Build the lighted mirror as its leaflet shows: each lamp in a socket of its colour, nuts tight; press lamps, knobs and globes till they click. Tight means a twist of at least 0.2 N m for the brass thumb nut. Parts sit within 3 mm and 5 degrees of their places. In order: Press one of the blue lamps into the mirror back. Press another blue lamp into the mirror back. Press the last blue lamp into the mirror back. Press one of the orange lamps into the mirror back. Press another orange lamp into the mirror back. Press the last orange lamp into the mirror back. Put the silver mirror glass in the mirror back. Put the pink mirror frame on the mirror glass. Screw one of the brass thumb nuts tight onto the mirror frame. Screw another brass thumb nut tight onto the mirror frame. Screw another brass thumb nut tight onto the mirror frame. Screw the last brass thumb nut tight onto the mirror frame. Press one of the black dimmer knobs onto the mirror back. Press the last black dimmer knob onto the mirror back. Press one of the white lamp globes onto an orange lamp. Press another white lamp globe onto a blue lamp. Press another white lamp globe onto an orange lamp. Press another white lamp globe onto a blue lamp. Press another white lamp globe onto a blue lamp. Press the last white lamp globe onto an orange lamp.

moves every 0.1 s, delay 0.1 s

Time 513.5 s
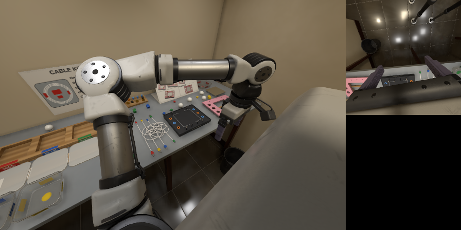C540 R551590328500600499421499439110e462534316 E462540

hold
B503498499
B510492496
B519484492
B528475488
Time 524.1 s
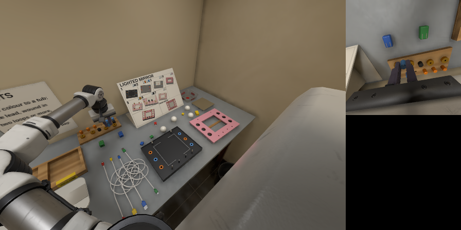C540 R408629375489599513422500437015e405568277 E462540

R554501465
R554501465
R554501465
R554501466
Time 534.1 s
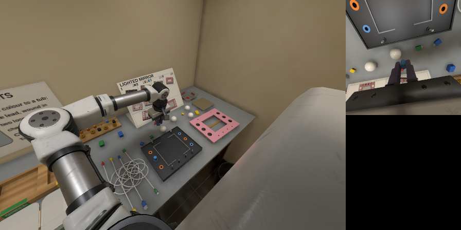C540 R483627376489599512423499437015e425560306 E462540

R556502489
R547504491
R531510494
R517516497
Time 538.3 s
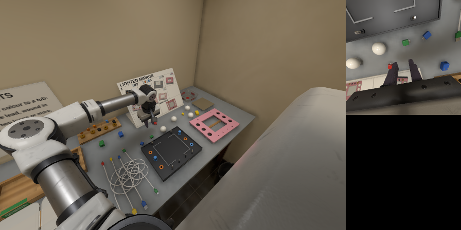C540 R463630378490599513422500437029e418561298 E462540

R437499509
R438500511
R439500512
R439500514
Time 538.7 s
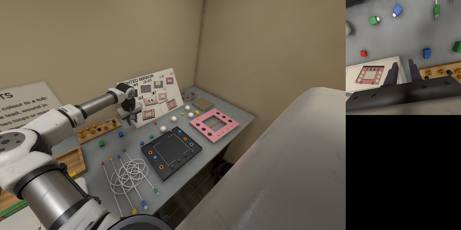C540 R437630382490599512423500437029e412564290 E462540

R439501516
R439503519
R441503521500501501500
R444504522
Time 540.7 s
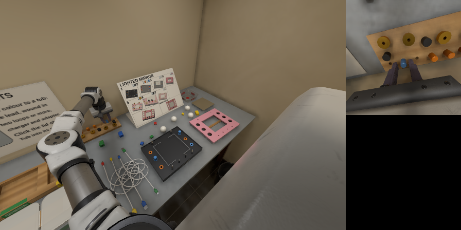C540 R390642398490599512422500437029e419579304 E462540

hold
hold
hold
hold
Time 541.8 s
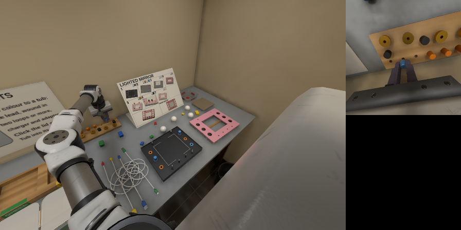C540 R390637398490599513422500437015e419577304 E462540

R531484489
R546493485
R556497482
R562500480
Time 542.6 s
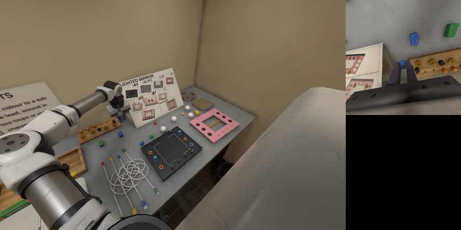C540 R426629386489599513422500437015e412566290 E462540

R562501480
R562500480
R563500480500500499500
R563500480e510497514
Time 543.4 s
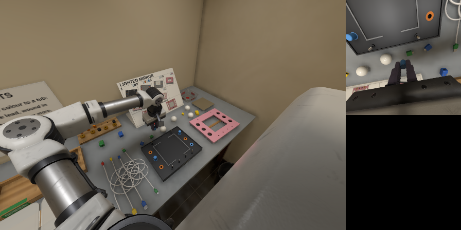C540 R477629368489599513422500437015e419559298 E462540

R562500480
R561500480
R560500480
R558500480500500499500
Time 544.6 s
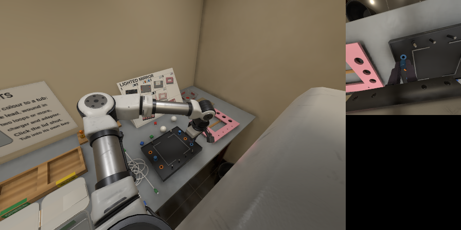C540 R526634351490599513422500437015e446559321 E462540

R500504500
R499509500
R499511500
R500510500
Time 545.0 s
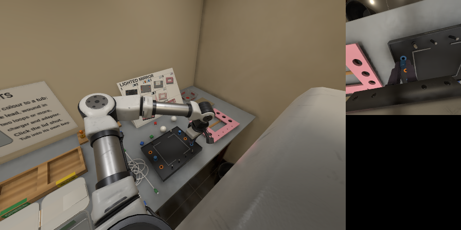C540 R525637351490599513422500437015e446559321 E462540

R500509499
R500509499
R500508500
R500505501
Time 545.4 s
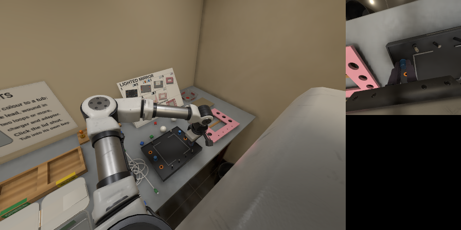C540 R525640351490599513422500437015e446561322 E462540

R500502501
R500499500
hold
hold
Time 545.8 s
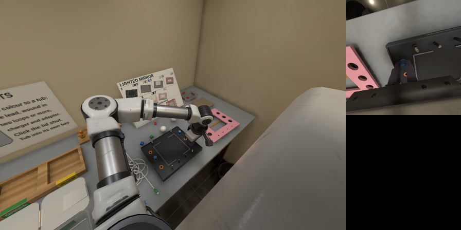C540 R525640351490599512422500437015e446561322 E462540

hold
hold
R500498500500500500514
R500498500500500500511
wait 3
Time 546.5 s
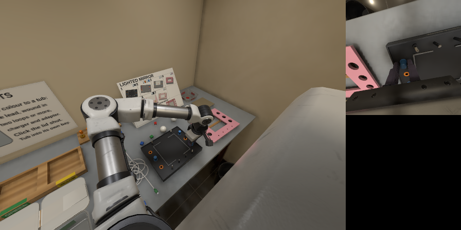C540 R525640351490599513422500437029e446561322 E462540

R500501500
R500497500
R500490500
R494484502
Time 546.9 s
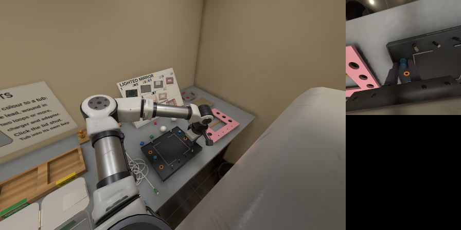C540 R525639351490599513422500437026e446561322 E462540

R483483504
R468486507500500500503
R453493511
R444498513
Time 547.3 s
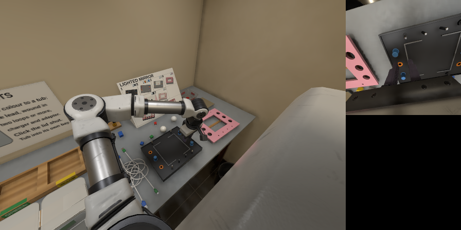C540 R516633354490599513422500437026e440558318 E462540

R439500514
R438500514
R438500514
R438500514
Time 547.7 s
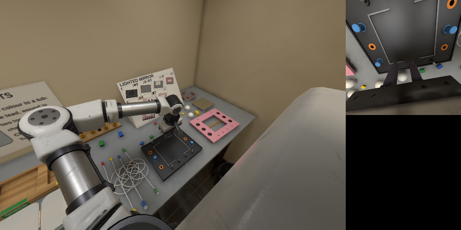C540 R492633359490599513422500437029e425558304 E462540

R438500514
R438500514
R438500514
R438500514
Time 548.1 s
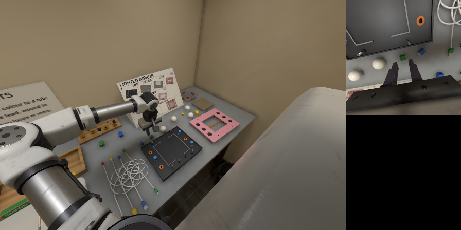C540 R466632365491599513422501437029e414560291 E462540

R438499514
R438499514500500501500
R438500514
R438500514
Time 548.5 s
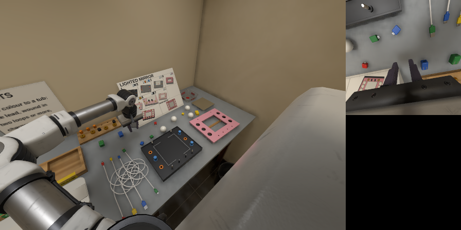C540 R440632371490599512422500437029e409563283 E462540

R438500514
R438500514
R439500514
R439499514
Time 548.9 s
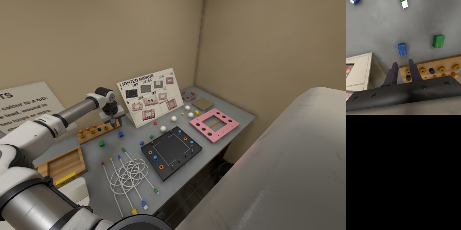C540 R415632377490599512422500437029e407566281 E462540

R439499514
R440500513
R442500514
R449500512500500501500
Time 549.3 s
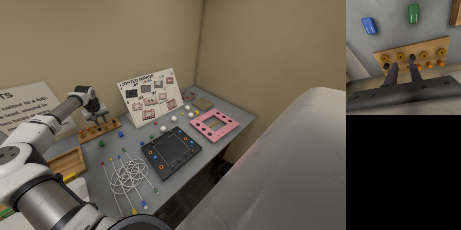C540 R390632383491599512422501437029e408571285 E462540

R461501510
R476503507
R490506504
R498506502
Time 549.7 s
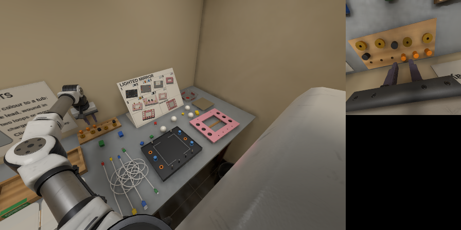C540 R375633386491599512422500437029e413575294 E462540

hold
hold
hold
hold
R500507499
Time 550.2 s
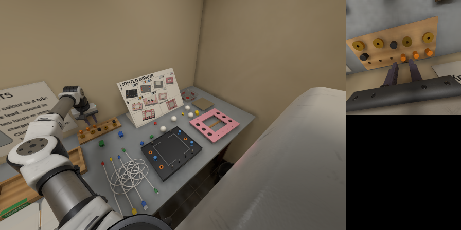C540 R375634387490599512422500437029e413576295 E462540

R500514499
R500519499
R500518500500500500480
R500512500
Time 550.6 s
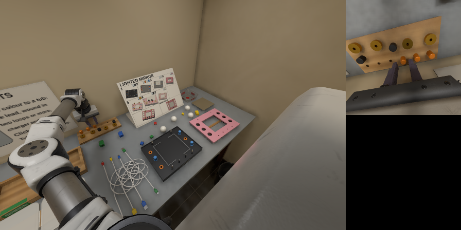C540 R375639386490599512422500437029e413578294 E462540

R500505500
hold
hold
hold
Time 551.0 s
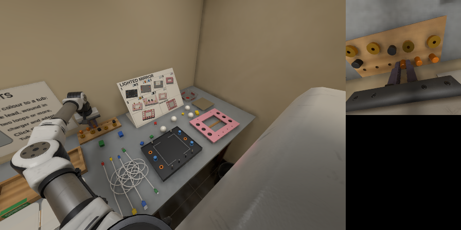C540 R375642386490599512422500437015e412579294 E462540

hold
hold
R500493500
R501484500
R502473499
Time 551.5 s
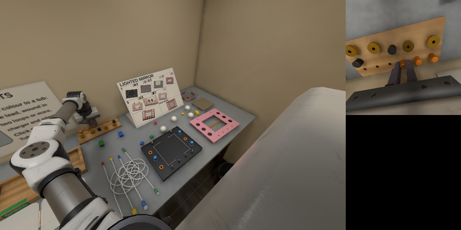C540 R375640386490599512422500437015e412579294 E462540

R505469497
R517475492
R531485486
R545494478
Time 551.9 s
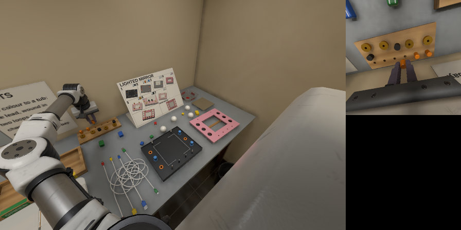C540 R380630384489599513422500437015e411573291 E462540

R554498473
R559500471
R559501471
R559501471
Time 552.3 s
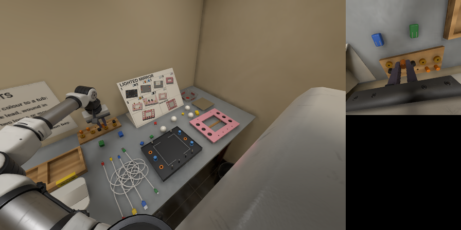C540 R402629373489599513422499437015e405567277 E462540

R560501471
R560500471
R560501471
R560501471
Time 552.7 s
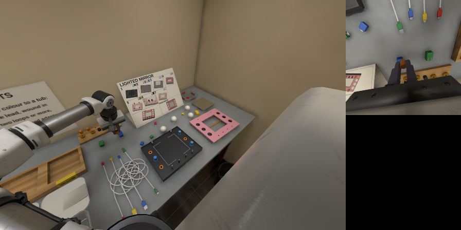C540 R426629361489599513422499437015e404561269 E462540

R559501471
R560500471
R560501471
R557501473500501499500
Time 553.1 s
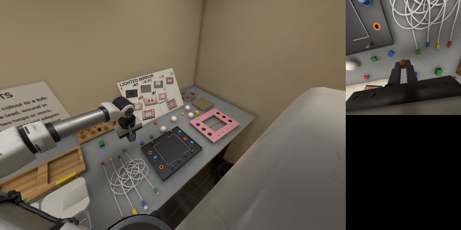C540 R450629349489599512422499437015e405557268 E462540

R552502476
R539505482500500499500
R524510488
R511512494
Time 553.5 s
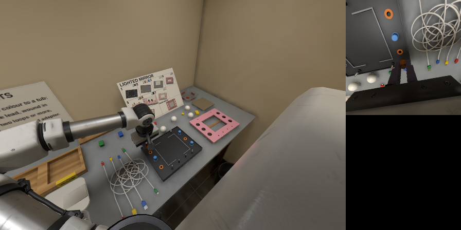C540 R468631339489599513422500437015e408554273 E462540

R504511498
R501507500
hold
hold
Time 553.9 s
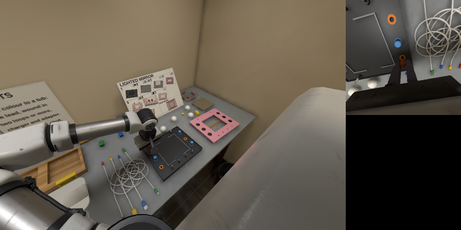C540 R470634338490599513422500437015e408555275 E462540

hold
R500504500
R500508501
R501510501
R501510500
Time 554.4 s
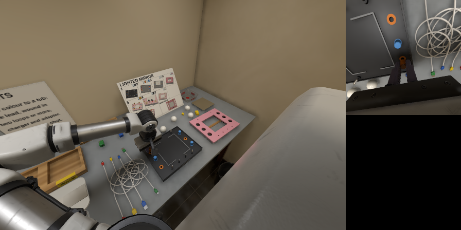C540 R470636339490599513422500437015e408556276 E462540

R500510499
R500509500
R500508500
R500505500
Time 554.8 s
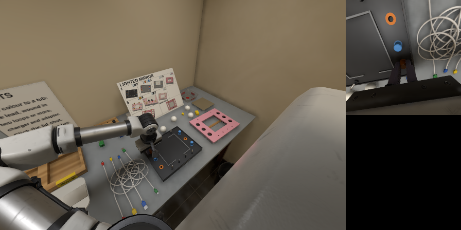C540 R470640339490599513422500437015e408558277 E462540

R500502500
R500499500
hold
hold
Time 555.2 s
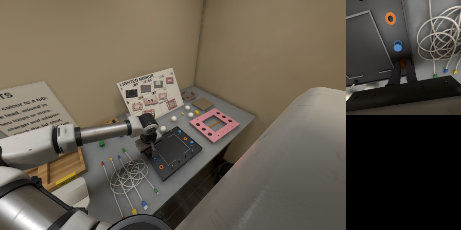C540 R470640339490599513422500437015e408558277 E462540

R500499500500500500515
R500499500500500500511
hold
hold
hold
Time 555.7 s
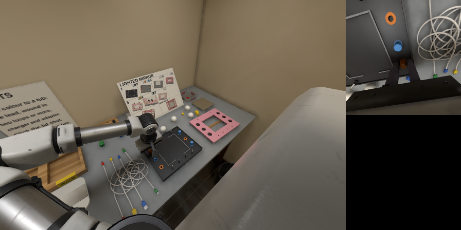C540 R470640339490599513422500437029e408558277 E462540

hold
R500499499
R500493500
R498487501
R490484504
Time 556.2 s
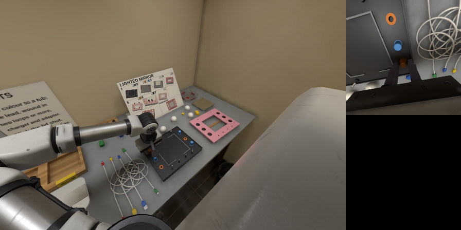C540 R470638339490599513422500437026e408557277 E462540

R479484508
R464489514
R453495519500499500500
R446499522500499500503
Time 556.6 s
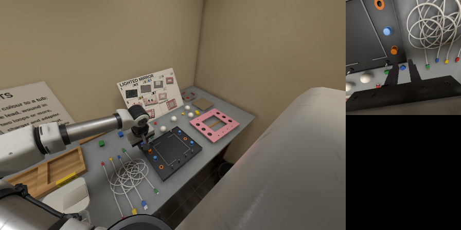C540 R460633343490599513422500437026e406556271 E462540

R443500522500499501500
R442500522501499501500
R442499523501499501500
R442500523
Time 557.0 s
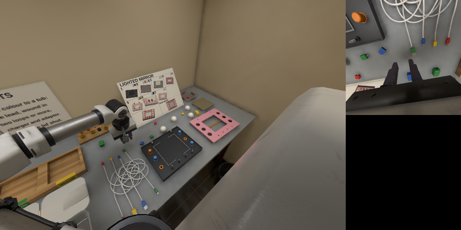C540 R436632352490599513423500436029e404559265 E462540

R443500523500499501500
R443500523501499501500
R443499523501499501500
R443499523501499501500
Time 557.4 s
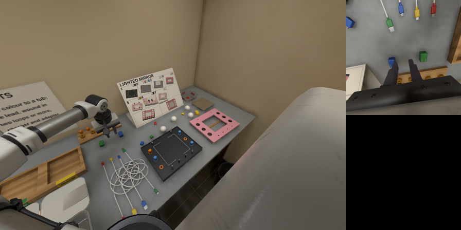C540 R413632362489599513424500435029e403563266 E462540

R443499523
R444500523501499501500
R444500523
R446499523
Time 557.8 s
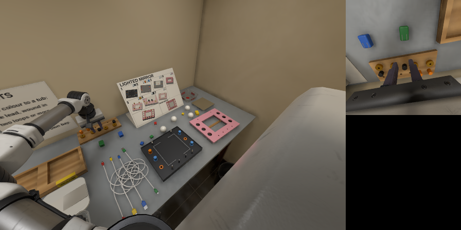C540 R389632371489598514425501434029e404568272 E462540

R449499521500499501500
R460501517
R472503512
R486504507
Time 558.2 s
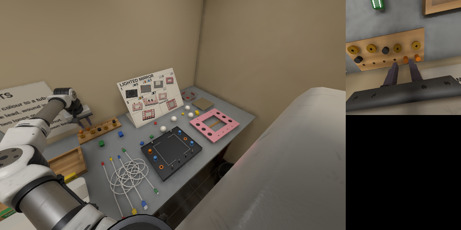C540 R370632379489598513425500434029e408573285 E462540

R495506504
hold
hold
hold
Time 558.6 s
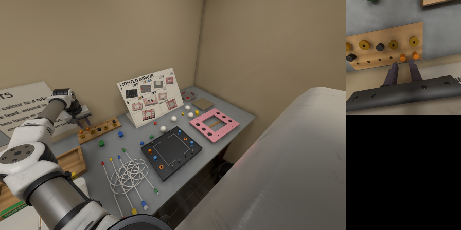C540 R368634380488598514425500434029e410575289 E462540

hold
R500508500501499501500
R500515500
R500519499
R500517500500501500480
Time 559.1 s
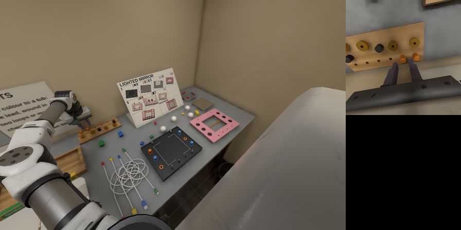C540 R367637380487598514426500433029e409576288 E462540

R500512500
R500506501500500500500
hold
hold
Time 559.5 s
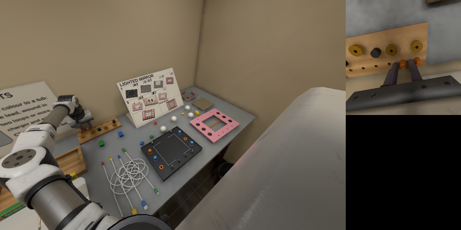C540 R367642380487598514425500433029e409579288 E462540

hold
hold
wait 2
R500492500
R501484499
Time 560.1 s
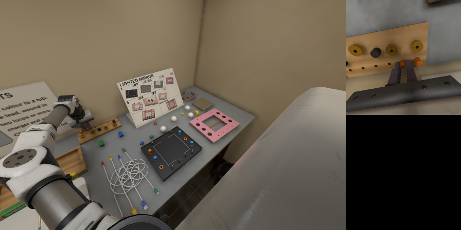C540 R367642380487598514426500433015e409579288 E462540

R502473499
R505469497500499500500
R517474492500497500500
R531485485500494500500
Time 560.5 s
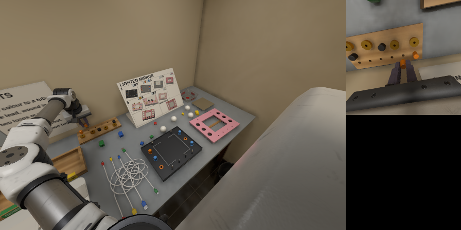C540 R369631380487598514426500433015e409574287 E462540

R544494478500492499500
R553499473500491499500
R558501470500490499500
R559501470500489499500
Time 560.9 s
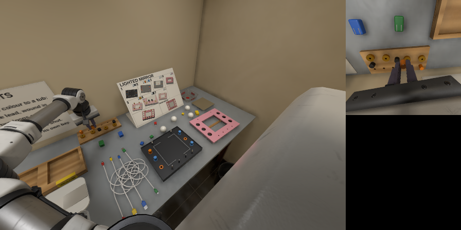C540 R388629370485598513434500425015e405566274 E462540

R559501470499489499500
R560501470499490499500
R560501470500490499500
R559501470500490499500
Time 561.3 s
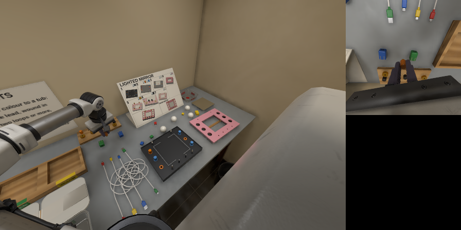C540 R412629357483598511446500416015e404559264 E462540

R559501470499489499500e502490496
R560501470499489499500e498505500
R560501471500489499500e498508504
R559501471500490499500
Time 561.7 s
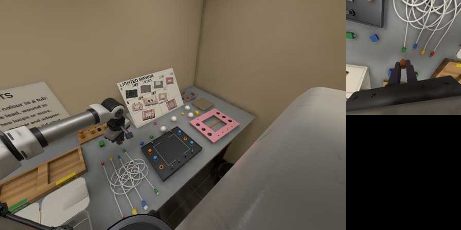C540 R436629345482598508460500408015e404556262 E462540

R560500471500490499500
R560501470500489499500e507495522
R560501470500489499500e505509529
R560501471499490499500e508509536
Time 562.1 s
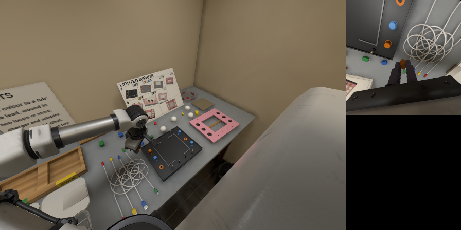C540 R460630332481598506474501403015e406555267 E462540

R557501472499490499500e514501539
R551502475500491499500
R538506481500493499500
R524511488
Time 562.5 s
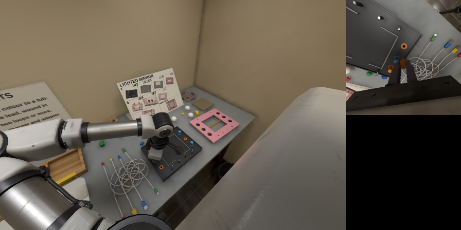C540 R482630321481598503487501401015e411556282 E462540

R512512495499498499500
R505511498
R501507500
hold
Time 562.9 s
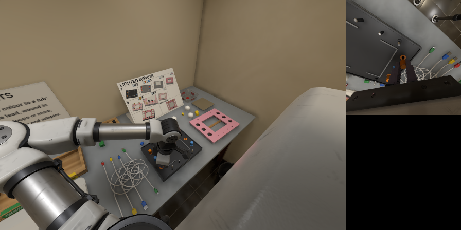C540 R486635319481598502490500401015e414557289 E462540

hold
hold
R499504500
R498509499
R498512499
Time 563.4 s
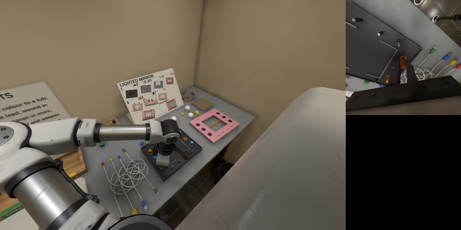C540 R486636319481598502490500401015e414557289 E462540

R499512500
R500510500
R501507500501500500500
R500502500
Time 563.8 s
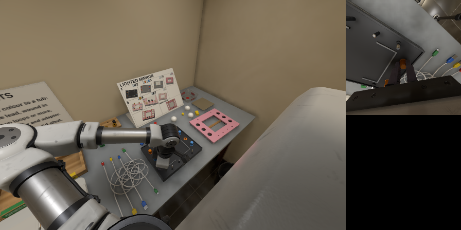C540 R486640319481598502490500401015e414560290 E462540

R500498500
hold
hold
hold
